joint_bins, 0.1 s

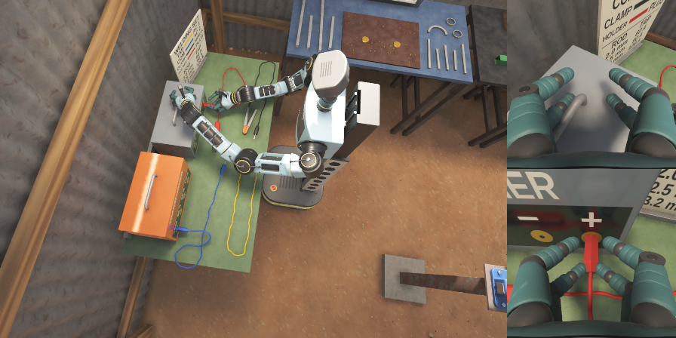R joints 14 15 -32 117 -10 -72 124, 565 -109 878, 84 5 -55, 6 -100 0, 26, tips 19 -21 131, 19 21 131, -19 11 129, -19 -13 129. L joints 67 3 -40 56 66 -58 60, 692 -67 1006, 45 -72 -53, -85 -52 -1, 40, tips 19 28 131, 19 -28 131, -19 -29 131, -19 28 131. Torso joints 638. Base. Camera 306 642 2204, 0 -31 -95, -99 -14 5

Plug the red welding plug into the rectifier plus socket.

129 128 128 127 129 128 128 60 128 128 128 128 128 128 128 128 128 128 128 128 129 127 128 125 129 128 126 91 128 128 128 128 128 128 128 128 128 128 128 128 128 128 128 128
